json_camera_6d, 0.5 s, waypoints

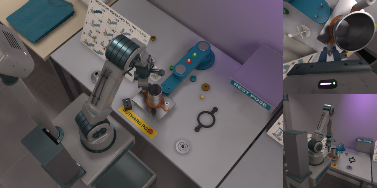R 13 -42 1641, 3 46 89, -5 89 -46, 19. Base. Camera 1555, -3 -46 -89
{"arm": {"position": [0.013, -0.042, 1.641], "rotation": [0.998, 0.033, -0.048, -0.051, 0.887, -0.458], "gripper": 0.019}, "base": [0.000, 0.000, 0.000]}

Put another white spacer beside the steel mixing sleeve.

{"arm": {"position": [0.012, -0.040, 1.644], "rotation": [0.998, 0.028, -0.055, -0.050, 0.888, -0.458], "gripper": 0.030}, "base": [0.000, 0.000, 0.000]}
